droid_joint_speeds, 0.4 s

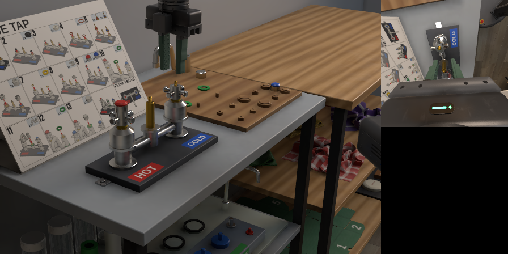R joints -81 42 70 1 67 131, 203 554 185, -2 2 -100, -77 -64 0, 31. Torso joints 476. Base. Camera -925 768 546, 89 -20 -40, -21 -98 1

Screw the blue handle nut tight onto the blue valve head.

[0.44, -0.18, 0.50, 0.08, -0.30, -1.54, 0.67, 0.000, 0.000, 0.000, 0.000]
